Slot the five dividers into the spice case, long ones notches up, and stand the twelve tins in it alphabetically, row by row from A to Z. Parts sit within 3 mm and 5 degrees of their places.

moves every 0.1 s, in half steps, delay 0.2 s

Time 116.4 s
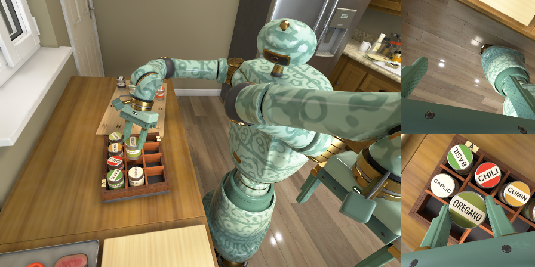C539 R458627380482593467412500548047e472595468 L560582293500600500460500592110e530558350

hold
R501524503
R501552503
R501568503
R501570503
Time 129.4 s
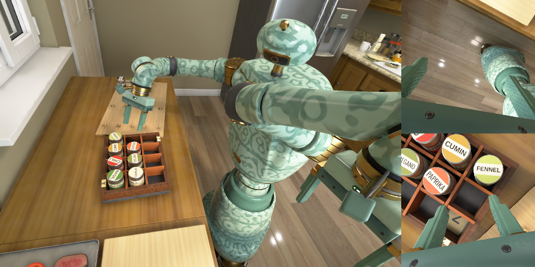C539 R449633419482593467413500549058e477604504 L560582293500600501460500592110e530558350

R476500614500502500503
R476500614
R477498612
R477500612503502499500
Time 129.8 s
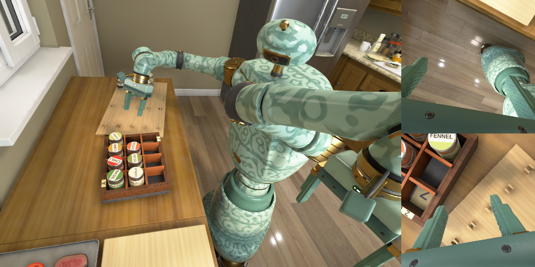C539 R443633442481592467413500549061e486602522 L560582293500600501460500592110e530558350

R477500612
R477500611
R477498612500502500500
R477498612
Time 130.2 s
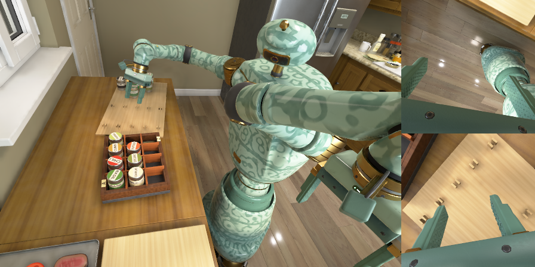C539 R438633465482593468413500550061e497599534 L560582293500600501460500592110e530558350

R477498612
R477500612502502501500
R477500611
R477500611
